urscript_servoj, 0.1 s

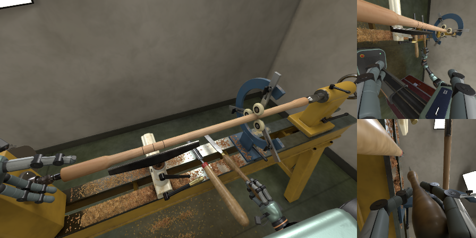R joints -40 28 76 12 57 15, 317 -400 959, 98 17 5, -5 -1 100, 13, tips 0 -14 143, 12 15 146, -12 16 147. L joints 11 67 129 -62 79 -46, 365 190 1298, -3 -77 -63, 1 -63 77, 126, tips 0 75 145, 12 -74 147, -12 -74 147. Torso joints 897. Base. Head -17 46. Camera 129 -24 1659, 66 -20 -72, -29 -96 0
servoj([-0.6913, 0.4967, 1.3309, 0.2010, 0.9902, 0.2605]) # right
rq_move(229) # right
set_thumb([0.000, -0.014, 0.143]) # right
set_index([0.012, 0.015, 0.146]) # right
set_middle([-0.012, 0.016, 0.147]) # right
servoj([0.1938, 1.1684, 2.2522, -1.0844, 1.3873, -0.8105]) # left
rq_move(0) # left
set_thumb([0.000, 0.075, 0.145]) # left
set_index([0.012, -0.074, 0.147]) # left
set_middle([-0.012, -0.074, 0.147]) # left
set_torso([0.897])
set_base([0.000, 0.000, 0.0000])
set_head([-0.2989, 0.8006])

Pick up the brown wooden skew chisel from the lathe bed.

servoj([-0.7062, 0.5097, 1.3660, 0.2485, 1.0631, 0.2352]) # right
rq_move(254) # right
set_thumb([0.000, 0.005, 0.134]) # right
set_index([0.012, -0.003, 0.137]) # right
set_middle([-0.012, -0.005, 0.137]) # right
servoj([0.1907, 1.1738, 2.2530, -1.0814, 1.3824, -0.8137]) # left
set_base([0.000, 0.000, 0.0001])
